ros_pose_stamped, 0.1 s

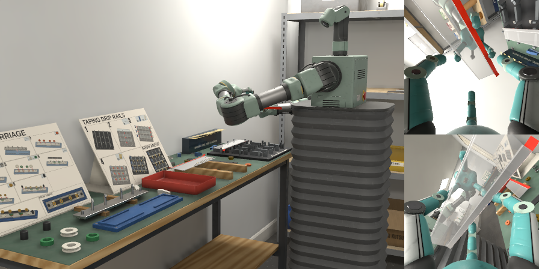R 484 -90 237, -2 98 19, -4 19 -98, 87, tips 0 -56 147, 42 25 147, -41 26 147. L 500 -19 278, 14 -97 -20, 0 20 -98, 104, tips 0 60 147, 52 -30 147, -52 -30 147. Base. Camera -528 2274 505, 46 -87 -16, -88 -47 0
right_pose: {position: {x: 0.4840, y: -0.0902, z: 0.2367}, orientation: {x: -0.636, y: 0.003, z: 0.022, w: 0.772}}
right_gripper: {position: 0.0866}
right_thumb: {thumb_x: 0.0000, thumb_y: -0.0561, thumb_z: 0.1467}
right_index: {index_x: 0.0417, index_y: 0.0254, index_z: 0.1466}
right_middle: {middle_x: -0.0415, middle_y: 0.0259, middle_z: 0.1466}
left_pose: {position: {x: 0.4998, y: -0.0194, z: 0.2785}, orientation: {x: -0.044, y: 0.774, z: -0.630, w: 0.055}}
left_gripper: {position: 0.1042}
left_thumb: {thumb_x: 0.0000, thumb_y: 0.0601, thumb_z: 0.1468}
left_index: {index_x: 0.0521, index_y: -0.0301, index_z: 0.1471}
left_middle: {middle_x: -0.0519, middle_y: -0.0302, middle_z: 0.1467}
base: {forward: 0.0000, left: 0.0000, turn_left: 0.000}

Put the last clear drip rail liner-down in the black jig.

right_pose: {position: {x: 0.4853, y: -0.1142, z: 0.2182}, orientation: {x: -0.696, y: 0.109, z: 0.025, w: 0.710}}
right_gripper: {position: 0.0721}
right_thumb: {thumb_x: 0.0000, thumb_y: -0.0514, thumb_z: 0.1467}
right_index: {index_x: 0.0395, index_y: 0.0231, index_z: 0.1466}
right_middle: {middle_x: -0.0385, middle_y: 0.0227, middle_z: 0.1465}
left_pose: {position: {x: 0.5014, y: 0.0421, z: 0.2599}, orientation: {x: 0.067, y: 0.814, z: -0.575, w: 0.049}}
left_gripper: {position: 0.1055}
left_thumb: {thumb_x: 0.0000, thumb_y: 0.0607, thumb_z: 0.1467}
left_index: {index_x: 0.0529, index_y: -0.0303, index_z: 0.1469}
left_middle: {middle_x: -0.0527, middle_y: -0.0310, middle_z: 0.1466}
base: {forward: -0.0001, left: 0.0002, turn_left: 0.000}
